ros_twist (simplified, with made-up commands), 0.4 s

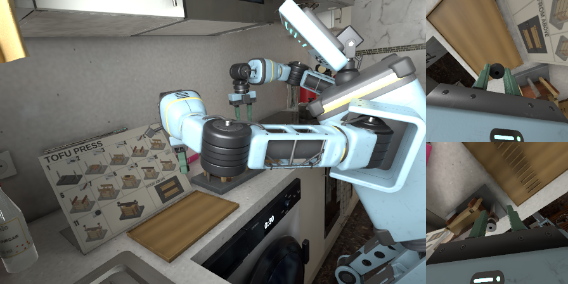R 519 -127 207, 0 0 -100, -66 -75 0, 42. L 549 307 155, -1 -1 -100, 55 -83 0, 29. Base. Camera 70 908 459, 49 -82 -29, -87 -48 -11

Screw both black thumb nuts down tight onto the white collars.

right_twist: {linear: {x: -0.036, y: 0.118, z: 0.030}, angular: {x: 0.00, y: 0.02, z: 0.51}}
right_gripper: {position: 0.042}
left_twist: {linear: {x: 0.062, y: -0.251, z: 0.082}, angular: {x: 0.01, y: -0.01, z: -0.64}}
left_gripper: {position: 0.000}
cmd_vel: {linear: {x: 0.000, y: 0.000}, angular: {z: 0.000}}
